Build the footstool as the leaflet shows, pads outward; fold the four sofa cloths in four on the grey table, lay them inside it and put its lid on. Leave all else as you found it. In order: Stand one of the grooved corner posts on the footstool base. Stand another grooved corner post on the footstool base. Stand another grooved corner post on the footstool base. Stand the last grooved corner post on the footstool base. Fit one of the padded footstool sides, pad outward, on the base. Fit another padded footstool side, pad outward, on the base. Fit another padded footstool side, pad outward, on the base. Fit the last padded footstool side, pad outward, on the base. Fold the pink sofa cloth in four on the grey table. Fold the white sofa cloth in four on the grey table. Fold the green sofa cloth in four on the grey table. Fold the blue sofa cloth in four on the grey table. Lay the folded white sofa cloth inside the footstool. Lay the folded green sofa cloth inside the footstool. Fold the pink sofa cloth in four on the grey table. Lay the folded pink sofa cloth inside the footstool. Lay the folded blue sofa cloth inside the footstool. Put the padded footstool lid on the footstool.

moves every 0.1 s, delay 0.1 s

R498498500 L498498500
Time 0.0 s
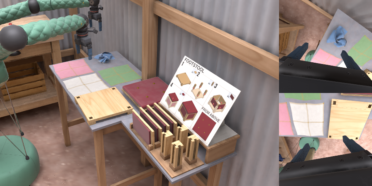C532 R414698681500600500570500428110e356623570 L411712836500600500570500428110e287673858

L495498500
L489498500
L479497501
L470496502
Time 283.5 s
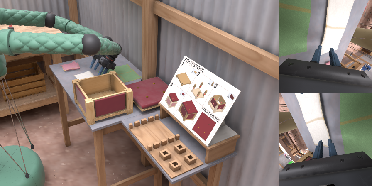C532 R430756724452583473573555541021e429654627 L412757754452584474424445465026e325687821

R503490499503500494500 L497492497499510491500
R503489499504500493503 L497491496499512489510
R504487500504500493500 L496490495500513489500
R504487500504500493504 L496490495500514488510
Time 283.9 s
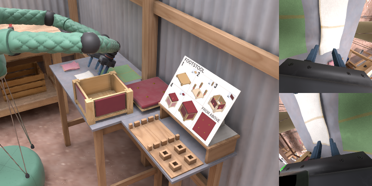C532 R432752724460589478577546543027e429649623 L411753752461590481412457479046e323684824

R504487499504500492500e500491498 L497490495499514488500
R504487499504500492503 L497489495499513488508
R505486500504500493500 L497490494499514489500
R505487499504500493500 L496492493499515490500
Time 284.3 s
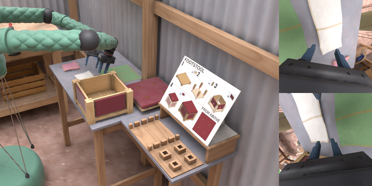C532 R434747723470594483582535546034e429644618 L410750750474596487404473499064e321681827

R506486498503500493500 L496495492499515492500
R507485496503500493500 L497497491500516494500
R507484495503500494500 L497498490500517495500
R509483493503500495503e499493494 L497498489500518495500
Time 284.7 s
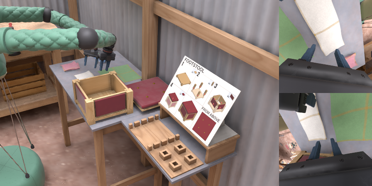C532 R437741722479597488585524547034e428639612 L410749746480598492404483522064e321680828

R510483491503500495500e499493494 L497498490500517495500
R510482490502500495500e499495493 L497498491500517495500
R511482490502500496500e499497492 L497498490500517495500
R511482490502500496500e498495491 L497499490500517496500
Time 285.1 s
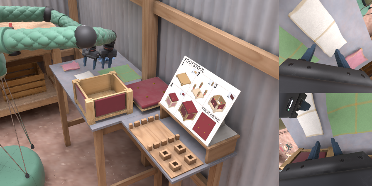C532 R442735718486599492586517548037e427634606 L409748742486599496412489546064e322678827

R511481490503500495500 L497499489500518496500
R511482490502500495500 L497498490500517495500
R511481490502500496500 L497498489500517495500
R510481490502500496500 L497499489499518495500
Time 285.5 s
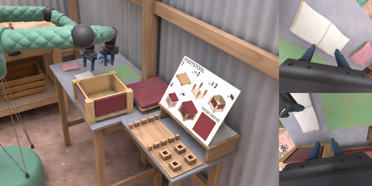C532 R448727713492600495587509548037e425631598 L408748737492600499426495568064e324678826

R510483491502500496500 L497499490499517496500
R511483492502500496500 L497498491500516496500
R509485492502500496500e499497496 L497498491500514496500
R506487494502500497500e499497497 L498499493500511496500
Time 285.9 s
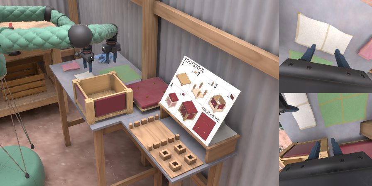C532 R453721709498600499587503549037e423628592 L407748732498600500444499583064e324677825

R504490496501500498500 L498499496500508497500
R502494497500500498500 L498499497500505499500
R501495499
hold
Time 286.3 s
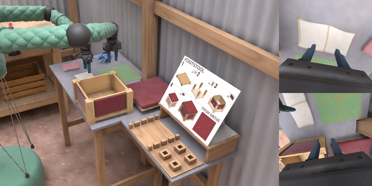C532 R454718708500600500587500549037e423627590 L407749731500600500451500587064e325677825

hold
hold
L498503500
L498510500
L498519499
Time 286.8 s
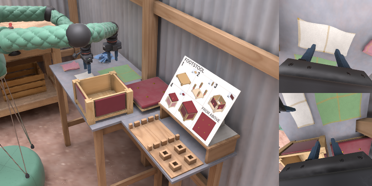C532 R454718708500600500587500549037e423627590 L407751731500600500451500587064e324678825

L497525499
L497529499500499499500
L497528499
L497521499e502511494
